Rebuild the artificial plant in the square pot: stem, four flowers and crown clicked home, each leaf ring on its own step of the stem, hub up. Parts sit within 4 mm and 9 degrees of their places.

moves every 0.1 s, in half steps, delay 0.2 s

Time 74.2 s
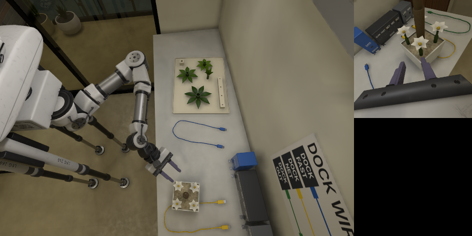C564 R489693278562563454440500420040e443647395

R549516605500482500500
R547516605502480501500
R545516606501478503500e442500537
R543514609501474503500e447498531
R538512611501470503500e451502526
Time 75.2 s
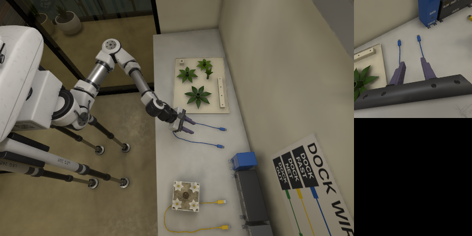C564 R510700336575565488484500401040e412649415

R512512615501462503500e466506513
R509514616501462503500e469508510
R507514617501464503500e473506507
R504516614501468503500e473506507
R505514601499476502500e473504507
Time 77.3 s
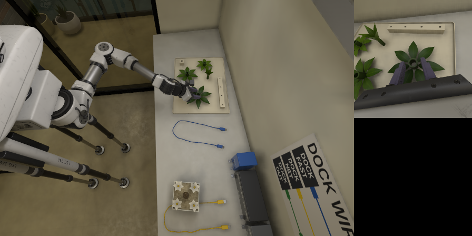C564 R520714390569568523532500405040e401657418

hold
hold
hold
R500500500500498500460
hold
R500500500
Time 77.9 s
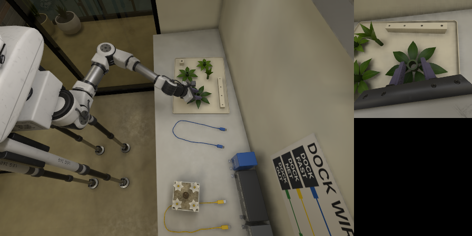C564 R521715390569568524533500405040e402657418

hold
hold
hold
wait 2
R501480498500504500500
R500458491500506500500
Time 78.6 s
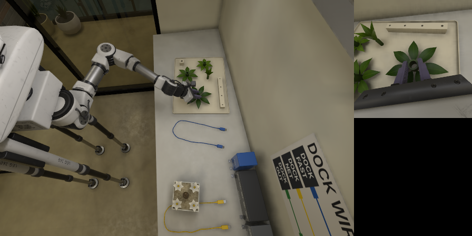C564 R521715390569568524533500406026e402657418

R498438471500512500500
R495432447500520500500
R493428429500524500500
R490430419500524500500e505448494
R489434412500524500500e510452492
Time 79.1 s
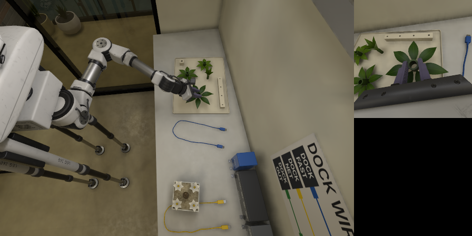C564 R520700380572568514520500402026e401647418

R490438410500524500500e516456488
R490442410500524500500e516460488
R489440407500524500500e520460485
R489440407498524499500e521462483
R489442407497524501500
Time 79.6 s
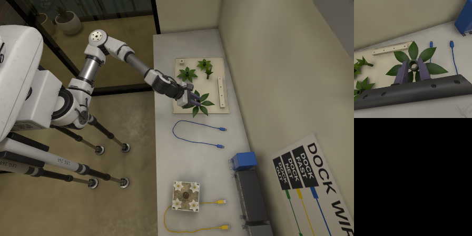C564 R517683355573568499498501400026e405635415

R489442407499524502500
R487442407500524500500
R487444407498524499500
R487444407498524499500
R487444407500524500500e547500477
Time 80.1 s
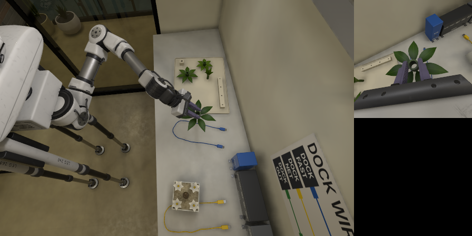C564 R513668330571568482475500403026e413626409

R487442407500522500500e553506475
R487444407500522500500
R485444406500522500500
R485442406498522499500e555494461
R486442408498520499500e563508458
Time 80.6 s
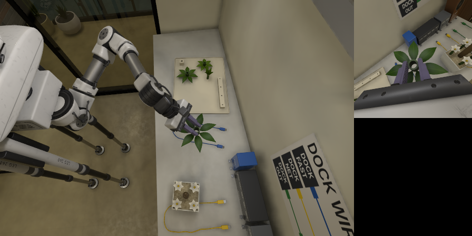C564 R510652305565568468456500410026e425623401

R488446414500518500500e554494454
R489450421500516500500e544482452
R489458436500510500500e539492458
R492468455500506500500e537510466
R497482472e525510478
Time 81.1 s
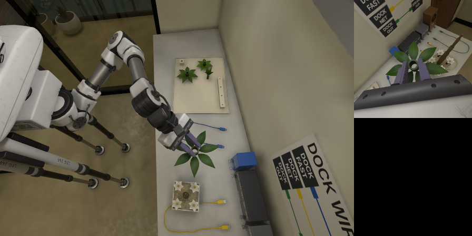C564 R506638283560568458442500418026e439622389

R500490485
R499496493
R499498497
hold
hold
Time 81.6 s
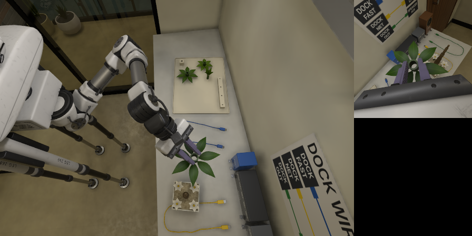C564 R506635279559568457441500419026e443622386

hold
R501482487
R503464473e523496469
R504456458e536502455
R500460447e534494448
R483476431e539498438
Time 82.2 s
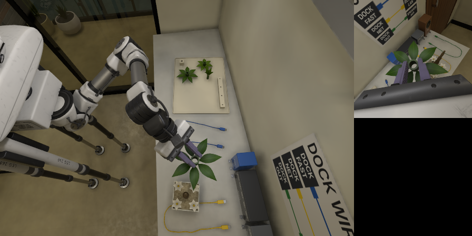C564 R506629274559568457441500419026e447622380

R466492419e536496435
R463504422e530498439
R467512437e530514448
R478524462e525524469
R489536484e512520492
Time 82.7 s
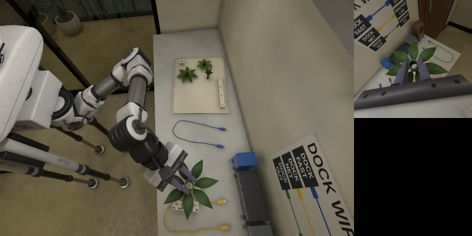C564 R499627255559568457441500419026e457622363

R497552497e507526508
R500564500
R500568500
R499568502
R500562500
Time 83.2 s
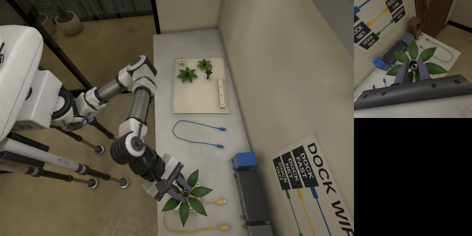C564 R498642253559568457442500419026e459629364

R500554500
R500538500
R499522502
R499510502
R500504500
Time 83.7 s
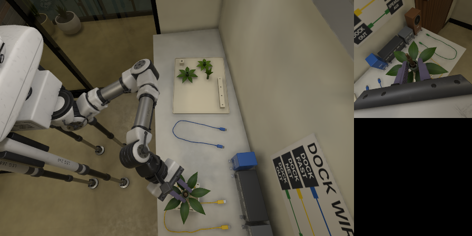C564 R498654253559568457441500419026e460635366

hold
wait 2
R500502500
R503506499
R503510499
R500512500
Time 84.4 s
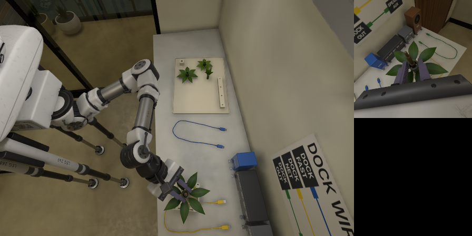C564 R498655253559568457441500419026e460635366

R500512500
R500510500
R500510500
R500510500
R500512500
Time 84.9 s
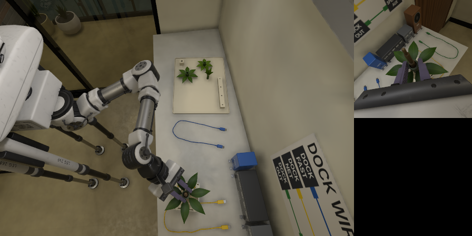C564 R498658253559568457442500419026e460637366

R500512500
R500510500
R498510499
R498510499
R500510500
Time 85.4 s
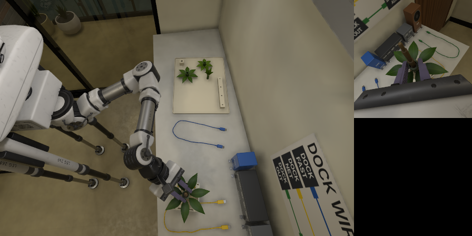C564 R498661252559568457442500419026e461638367

R500512500
R500512500
R500512500
R499510502
R499510502
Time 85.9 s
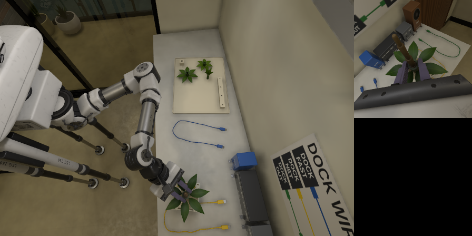C564 R498664252559568457441500419026e461640367

R500510500
R500512500
R500512500
R500510500
R500510500
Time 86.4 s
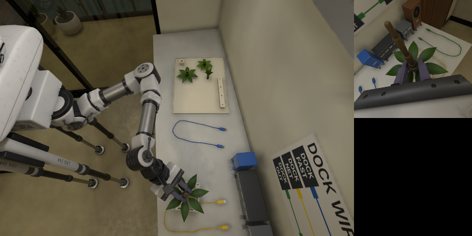C564 R498667253559568457442500419026e461641367

R500514500
R500500500
hold
hold
hold
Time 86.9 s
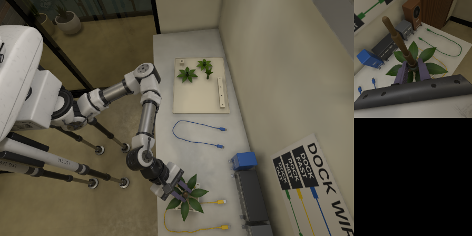C564 R498667253559568457441500419026e461641367

hold
hold
R500500500500500500514
hold
hold
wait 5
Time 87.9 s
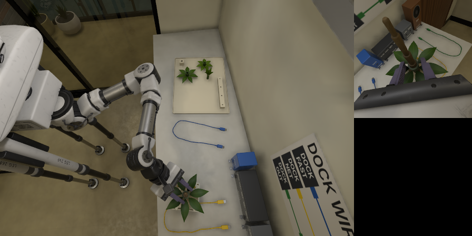C564 R498667253559568457442500419040e461641367

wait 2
R487484510
R475470522
R474466539501492498500
R479474556500484500500
R490488581500478500500
R503500602500474500500
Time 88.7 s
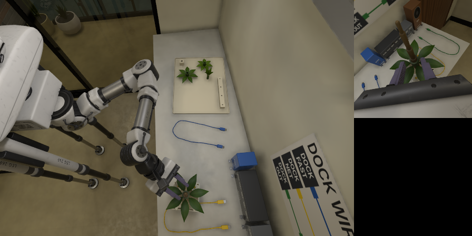C564 R494661259561568459445500417040e457637373

R509512612500474500500
R513520613500474500500
R515524614500474500500
R515526612502474501500
R514528611502474501500
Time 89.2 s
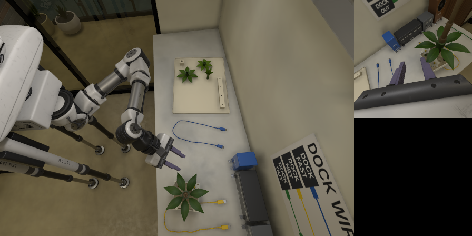C564 R495663287569567474466500406040e444641393

R514528610500476500500
R514530611500476500500
R514532611502474501500
R512534611502474501500
R512534611500474500500
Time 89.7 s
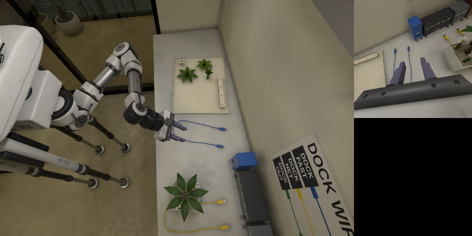C564 R498671317573568491488500401040e426648408

R510534610500474500500
R510534610500474500500
R508536609500474500500
R507536611502474501500e438518521
R506536610502476501500e440518517
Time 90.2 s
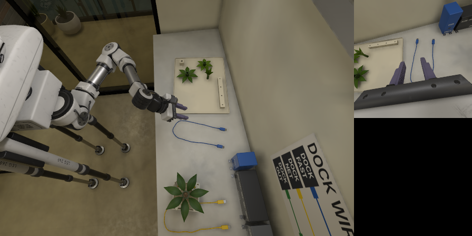C564 R501680347573568509512499401040e407657417

R504536609500476500500e441520513
R504536609500474500500
R502536608500474500500
R500536607500476500500
R499536609502476501500
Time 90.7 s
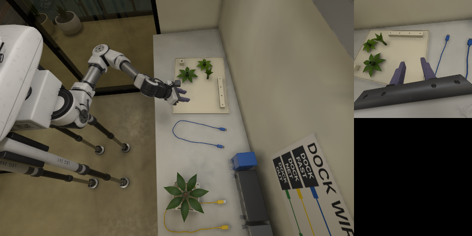C564 R502690377569568526535500406040e392662420

R497536608502476501500
R497536608500478500500e469512501
R497536608501480498500
R495534605501480498500
R497528591500484500500
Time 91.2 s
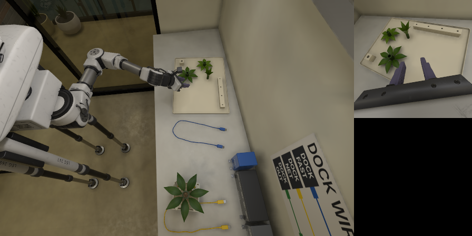C564 R502700406562568540554500416040e383667420

R499524576500490500500
R499516552502494501500
R499510532
R501504518
R500502509
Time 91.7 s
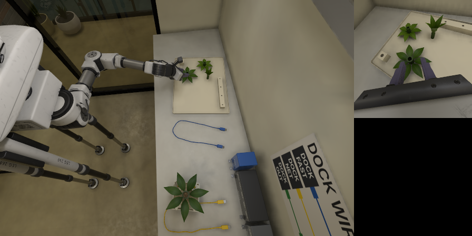C564 R501706426557568546563500422040e380670420

hold
hold
hold
R506512505500500500495
R512526512
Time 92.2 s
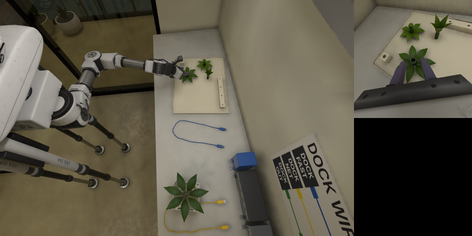C564 R502707428557568547563500422040e379670420

R517534516
R518532514
R513526510e510508498
R509518509e507502499
R505508504
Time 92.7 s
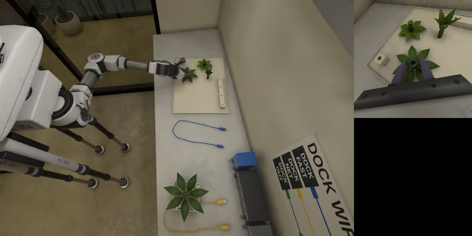C564 R505714432557568546563500422035e382674419

hold
hold
hold
R500500500500500500465
hold
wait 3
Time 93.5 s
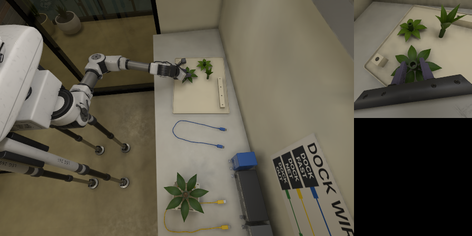C564 R506715432557568547563500422026e383674419

hold
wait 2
R500478496500502500500
R500454489498508499500
R501436468498516499500
R500430441500522500500
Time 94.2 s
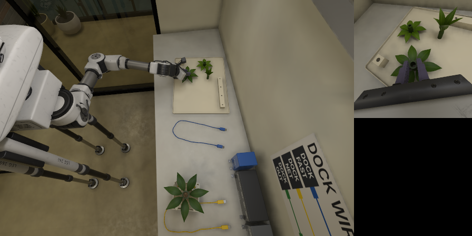C564 R506711431558568545561500421021e382672419

R500428421500524500500
R498432411500526500500e496460505
R499436405500526500500e503458503
R499438403500526500500e505462502
R498440401500526500500e513464501
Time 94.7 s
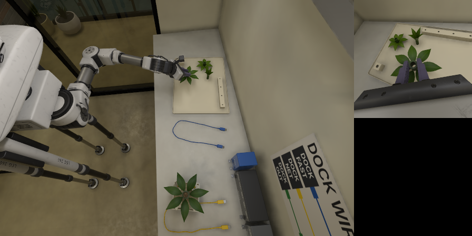C564 R506692410567567531542500409021e381661421

R498442401498526499500
R499444399498524499500
R498440401500524500500
R497444400500526500500
R497444398500526500500
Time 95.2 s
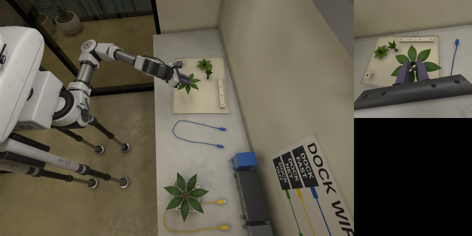C564 R505677383572567515520500402021e386652421

R497444398500526500500
R496446397500526500500e542462490
R496446397497524501500e545458487
R496448395497524501500
R496450395500526500500
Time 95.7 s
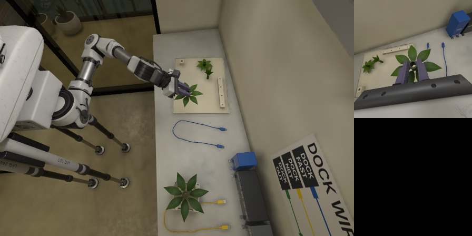C564 R504662355574568497496500400021e397642418

R496450395500526500500
R496450395498526499500
R496452395498524499500
R495454395500524500500
R493456394500524500500
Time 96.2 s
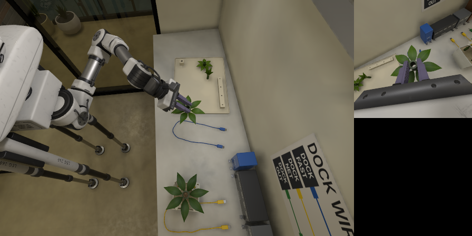C564 R503648327571568480473500404021e413633411

R495456395498524499500
R495458393498524499500
R494458392501522498500
R494460392501520498500
R494462396500518500500e566486435
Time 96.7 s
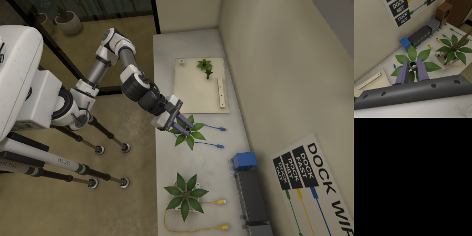C564 R501637298565568465453500412021e430623398

R496466402500516500500e570502433
R497472420498512499500e552498442
R498476440498508499500
R498482464e519492471
R497490481e517506481
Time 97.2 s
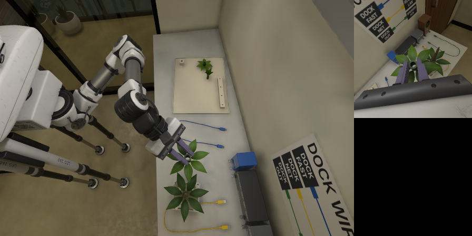C564 R500628275560568457442500419021e445620382

R500496491e516516488
Re513516490
hold
hold
hold
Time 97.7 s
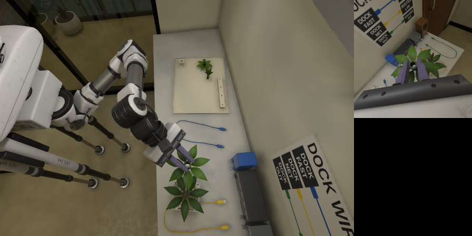C564 R500627272560568457441500419021e448622379

R497496477
R494494454e520486461
R492492431e538500434
R491492422e540500426
R493508433e526498442
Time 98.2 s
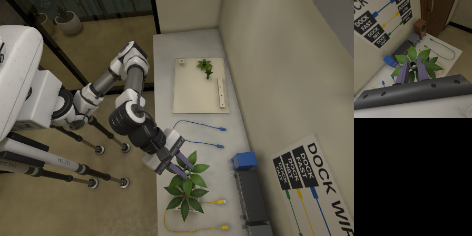C564 R499626263560568457441500419021e453621371

R494528454
R497548477
R499560493
R500560500
R499552502
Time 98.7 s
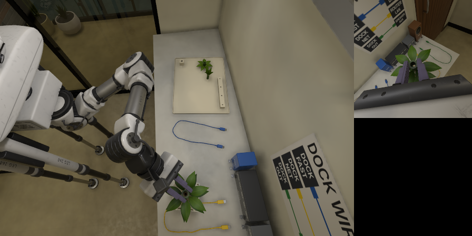C564 R498634252560567457442500419021e457624363

R499536502
R500520500
R500510500502500501500
R500506500
hold
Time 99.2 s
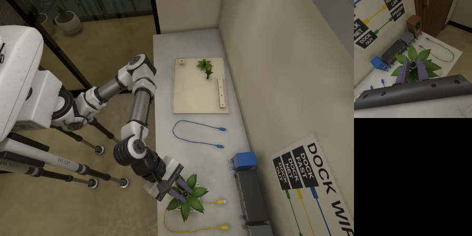C564 R498643252560568457441500419021e458627365

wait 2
R501502503
R501506503
R501510503
R500510500
R500510500
